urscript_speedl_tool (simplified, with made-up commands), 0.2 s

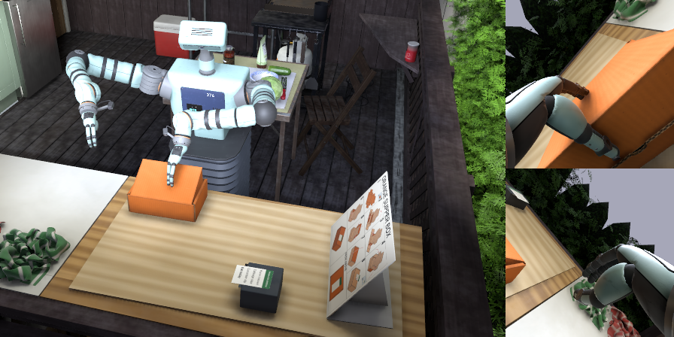R -523 1032 1643, 13 90 -41, 11 -42 -90, 21, tips 13 23 104, 18 57 105, 4 56 105. L -241 1143 1614, -1 100 -6, 20 6 98, 81, tips 13 11 103, 18 -90 104, 3 -92 105. Base. Camera 1263, 2 56 83, 100 -4 0

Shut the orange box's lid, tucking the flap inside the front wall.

right: speedl(in_tool([0.000, 0.000, 0.000, 0.00, 0.00, 0.00]), a=5)
right: rq_move(186)
right: set_thumb([0.000, 0.000, 0.000])
right: set_index([0.000, 0.000, 0.000])
right: set_middle([0.000, 0.000, 0.000])
left: speedl(in_tool([0.000, 0.017, -0.002, -0.04, -0.01, -0.01]), a=5)
left: rq_move(22)
left: set_thumb([0.000, 0.000, 0.000])
left: set_index([0.001, 0.007, 0.001])
left: set_middle([0.004, 0.007, 0.000])
set_base([0.000, 0.000, 0.00])
